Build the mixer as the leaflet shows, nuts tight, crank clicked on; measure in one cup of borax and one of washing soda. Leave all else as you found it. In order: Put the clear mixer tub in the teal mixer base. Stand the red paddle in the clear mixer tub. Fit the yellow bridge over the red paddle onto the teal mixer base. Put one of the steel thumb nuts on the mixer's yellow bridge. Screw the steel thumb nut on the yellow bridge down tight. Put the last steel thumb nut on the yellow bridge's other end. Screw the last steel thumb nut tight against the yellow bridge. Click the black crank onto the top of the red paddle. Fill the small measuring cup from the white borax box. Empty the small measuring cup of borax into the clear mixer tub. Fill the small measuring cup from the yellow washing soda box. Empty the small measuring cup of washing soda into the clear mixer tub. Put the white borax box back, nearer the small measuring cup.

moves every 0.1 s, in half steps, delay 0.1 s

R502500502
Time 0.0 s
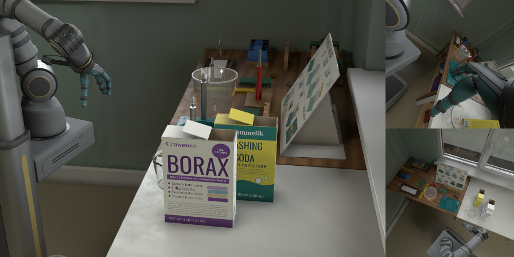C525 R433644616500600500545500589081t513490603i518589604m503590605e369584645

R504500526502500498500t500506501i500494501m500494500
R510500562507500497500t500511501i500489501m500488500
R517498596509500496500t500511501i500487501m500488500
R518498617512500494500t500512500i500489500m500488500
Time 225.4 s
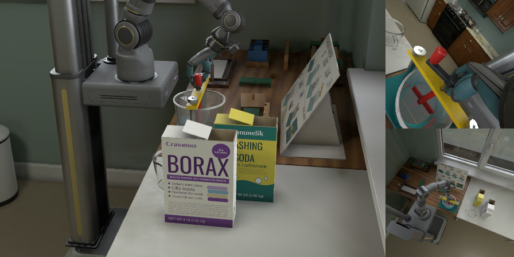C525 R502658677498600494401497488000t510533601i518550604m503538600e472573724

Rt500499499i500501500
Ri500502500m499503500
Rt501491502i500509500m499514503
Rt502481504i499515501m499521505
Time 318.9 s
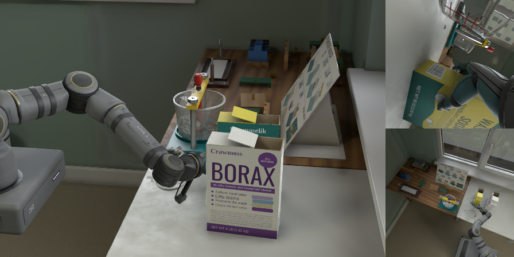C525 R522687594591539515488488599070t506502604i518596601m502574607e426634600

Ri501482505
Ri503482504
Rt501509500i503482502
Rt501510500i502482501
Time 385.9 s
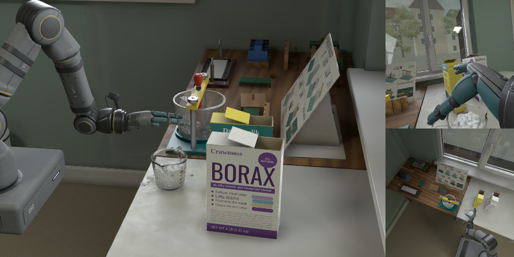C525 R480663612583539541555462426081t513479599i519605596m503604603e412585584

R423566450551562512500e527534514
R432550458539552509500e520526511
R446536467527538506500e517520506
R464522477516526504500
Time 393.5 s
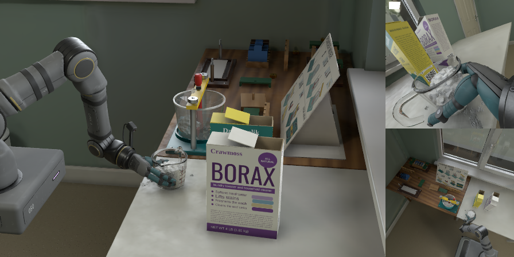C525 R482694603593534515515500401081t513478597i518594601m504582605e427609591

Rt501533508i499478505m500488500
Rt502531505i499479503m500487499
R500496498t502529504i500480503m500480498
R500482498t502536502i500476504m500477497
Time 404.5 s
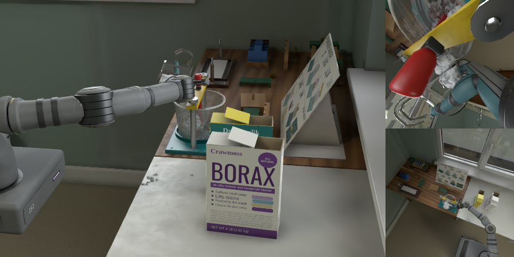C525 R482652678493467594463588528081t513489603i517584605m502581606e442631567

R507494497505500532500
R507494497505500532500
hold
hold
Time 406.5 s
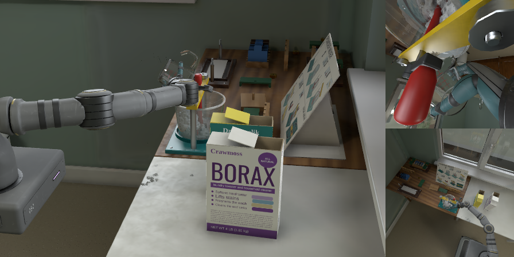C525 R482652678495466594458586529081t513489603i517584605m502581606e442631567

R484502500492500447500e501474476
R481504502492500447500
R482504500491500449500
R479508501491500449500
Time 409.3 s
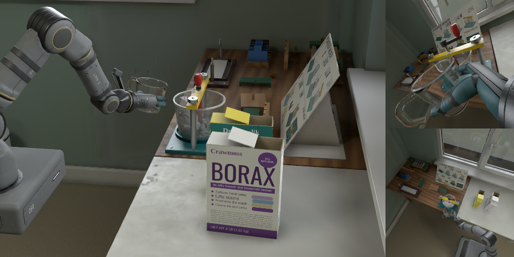C525 R466667667508531595598517486081t512489603i517584605m502581606e415587584

R520508384490548481500
R520512386491550484500
R519514389491550486500
R518520395494552490500
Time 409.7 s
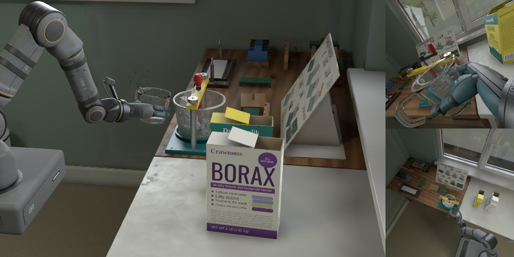C525 R469668651532533589593507464081t512489603i517584605m502581606e413585584

R516526403495552493500
R515532409497552495500
R516536413498554498500
R515540415500554500500
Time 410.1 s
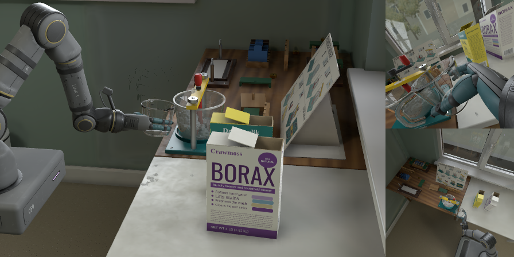C525 R473672634559534573578500437081t512489603i517584605m502581606e414588586

R515540417502554502500t504544502
R515542417502554502500
R515540417502554500500
R516540420500554500500
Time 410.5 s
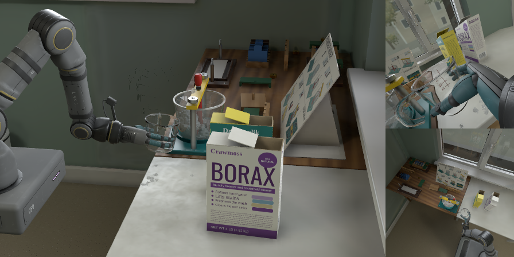C525 R476677622575534556560500420081t513489603i517584605m502581606e417592588

R516538420500552500500
R515536424500550500500
R514534429502546500500
R512524447502536500500
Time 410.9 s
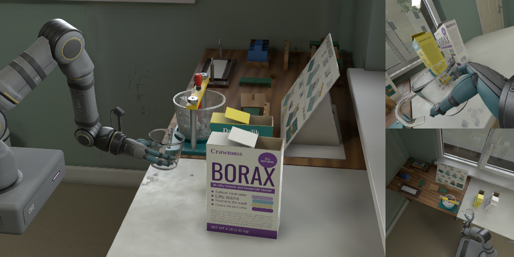C525 R479684608589533530532500405081t513489603i517584605m502581606e422599590

R508516465502524500500
R504506481500512500500
hold
hold
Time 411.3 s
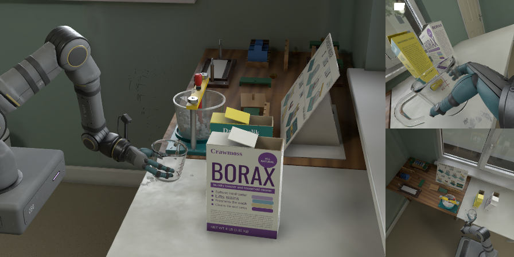C525 R480687602592533518519500402081t513489603i517584605m502581606e424602590

hold
Rt501545501i500471500
hold
hold
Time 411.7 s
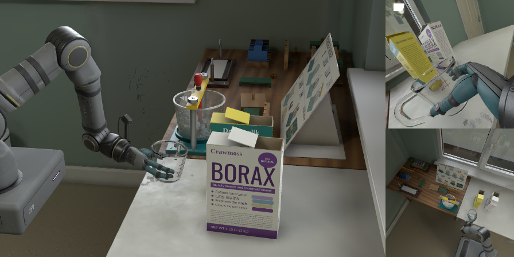C525 R481687602593534518519500402081t513489603i517584605m502581606e424602590

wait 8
R498502498
R498506500500500498500
R498510500
R498510500
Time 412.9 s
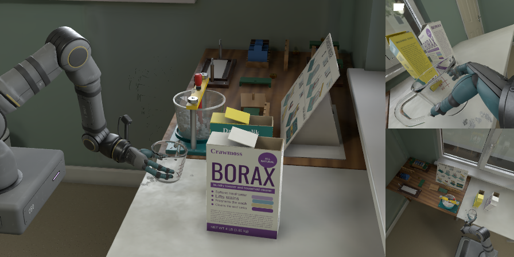C525 R480688602593533518519500402080t513490603i517583605m502581606e425603591

R500512498
R500512498
R500512498
R498512500
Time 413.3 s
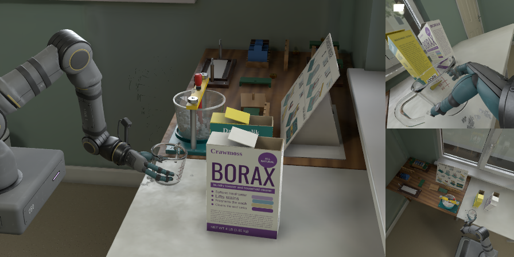C525 R480690602593533518519500402080t513490603i517583605m502581606e425605591

R498510498
R498510498
R500512498
R500512498
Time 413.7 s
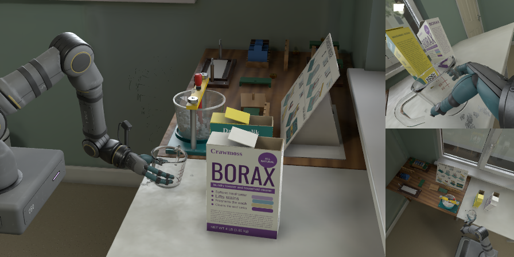C525 R480692602593533518519500402080t513490603i517583605m502581606e426606592

R500512500
R498512498
hold
R500506498
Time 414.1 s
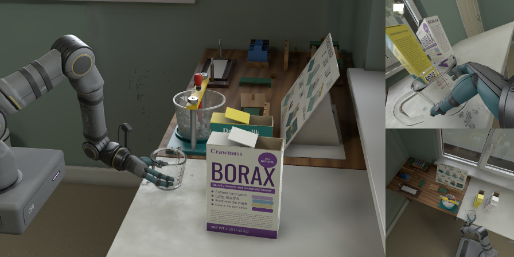C525 R480694602593532518519500402080t514490603i517583605m503581606e426609593

R502496498
hold
Rt499544501m501476496
hold
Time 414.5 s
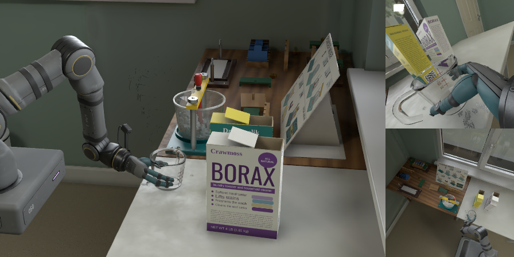C525 R480694602593532518519500402080t514490603i517583605m503581606e426608593

hold
hold
hold
hold
hold
hold
hold
hold
hold
Rt501543502
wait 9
Rt502544502m500476496
hold
hold
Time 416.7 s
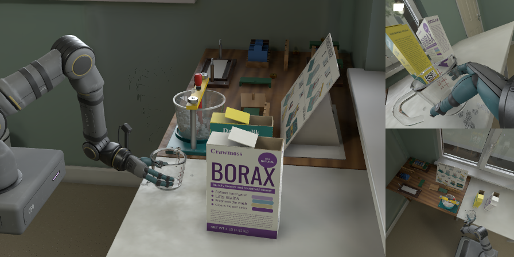C525 R480694602593533518519500402081t513489603i517583605m503581606e426608593

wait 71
Ri501471501m500476496
hold
hold
hold
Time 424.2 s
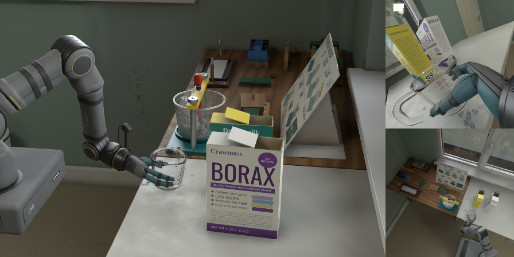C525 R480694602593532518519500402081t513489603i519583605m503581606e426608593

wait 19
Rt503544502i499471500
hold
hold
hold
hold
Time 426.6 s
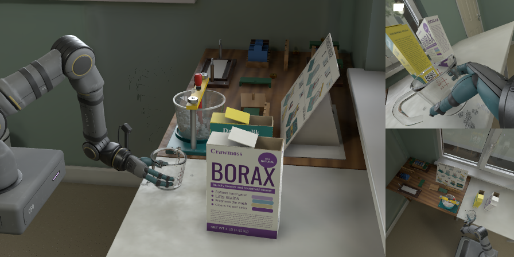C525 R480694602593533518519500402081t515489603i518583605m503581606e426608593

hold
hold
hold
hold
Rt500544502
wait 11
R500500498t499531504i500480502m500483498
Rt500509502i500494501m500495500
Rt500499500i500501500m500501500
Rt500499499i500501500m500501500
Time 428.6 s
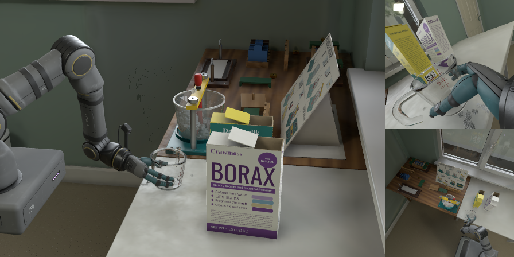C525 R480694602593532518519500402081t514487602i518584605m503581606e426608593

Rt500499499i500501500m500502500
Rt501500499i500501501m500502500
Rt501495497i500506499m500508499
Rt499489493i500515492m500516494
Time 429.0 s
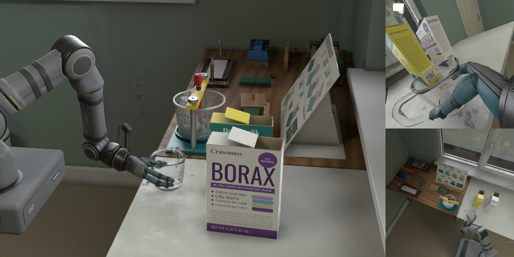C525 R480694602593533518519500402081t514483600i518589604m503586605e426608593

Rt497488491i500516490m500515493
Rt499494496i500510493
Rt500501500i500503497
Rt501504503i500500499
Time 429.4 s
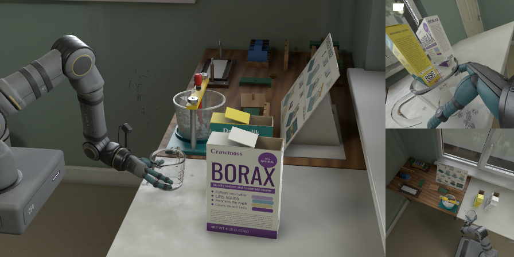C525 R480694602593533518519500402081t512474594i517600599m503600599e426608593

R497498497t500504503i500500499m501500500
R479490493i501501498
R461478491i501502497
R443460487
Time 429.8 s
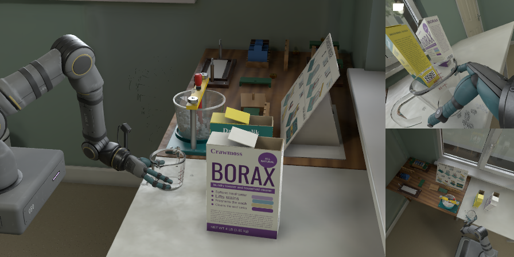C525 R478693601593533518519500402081t512478597i518599600m504600599e425607592

R436442485
R430422484i500501499
R434406485500502502500
R447390488501504506500
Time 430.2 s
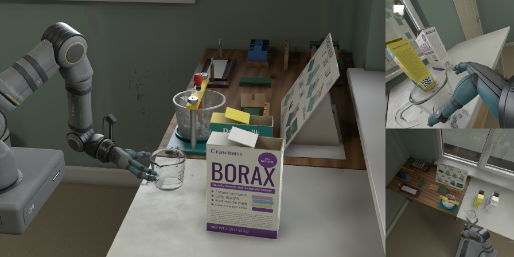C525 R468683600593533518519500402081t512478597i518600597m504600599e420596590

R465388490500506510500
R483416494500504510500
R493452496
R498482498
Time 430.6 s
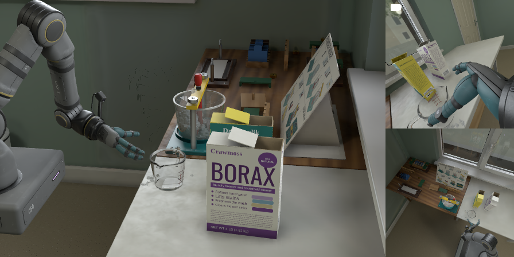C525 R463669598591538516517501401081t512478597i518600598m504600599e411583583

hold
hold
hold
hold
hold
R502500498
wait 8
B502500500
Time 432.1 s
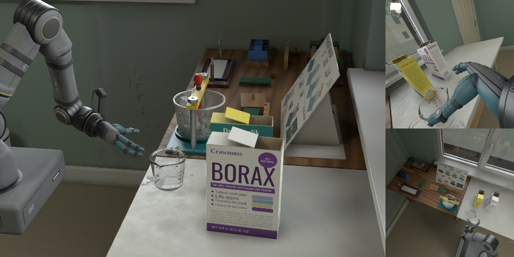C525 R463668599591538516517501401081t512478597i518600598m504600599e411583582

B511500500
B524500500
B535500501
B534500501
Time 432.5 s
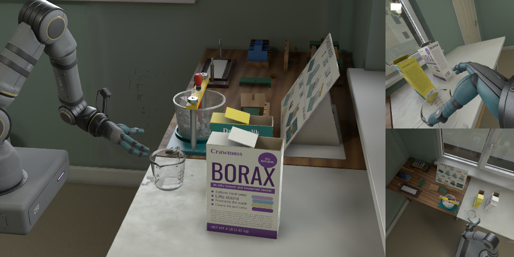C525 R471668597591538516517501401081t512478597i518600598m504600599e419583581

B522500500
R496498499
hold
hold
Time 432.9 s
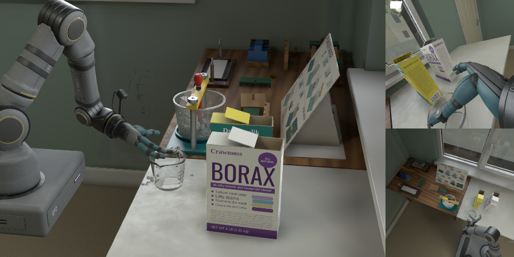C525 R476668597591538516517501401081t512478597i518600598m504600599e424583580

hold
hold
hold
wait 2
R527462481501506515500t500501501i500499501m500499501
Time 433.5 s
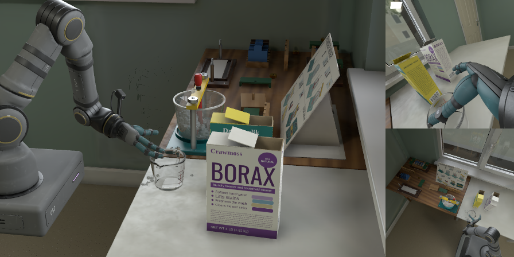C525 R476668597591538516517501401081t512478597i518600598m504600599e424583580

R551426466500512527500t500507504i500494504m500494504
R575392451501516539500t501510505i500491506m500492505
R582380445502518544500t501513504i499492503m500496501
R584376445502518546500t500498499i500497502m500498501
